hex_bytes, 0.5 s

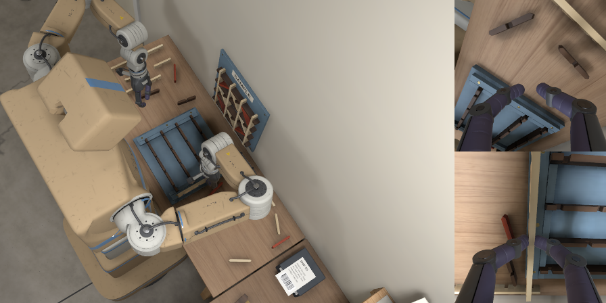R 86 1513 481, -2 100 2, -54 -3 84, 2, tips 0 -8 145, 0 10 146. L -146 1502 773, 10 97 -21, 32 17 93, 15, tips 0 16 145, 0 -15 146. Base. Camera 2444, 10 93 36, 99 -10 0

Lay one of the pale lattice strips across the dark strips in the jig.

8629F687B800800800FFF800800800800800800A5DC4C71470A89D382E1B800800800800800800800800800
